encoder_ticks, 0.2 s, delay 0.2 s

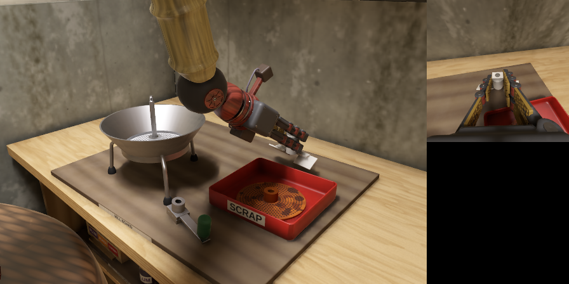R joints 7 12 68 78 -148 37 -14, 702 -170 86, 73 -41 -55, -49 -87 0, 25. Torso joints 259. Camera -39 -300 405, 84 35 -40, 38 -93 -2
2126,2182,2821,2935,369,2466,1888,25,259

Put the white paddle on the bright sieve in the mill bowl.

2047,2058,2790,3067,478,2466,1830,14,259
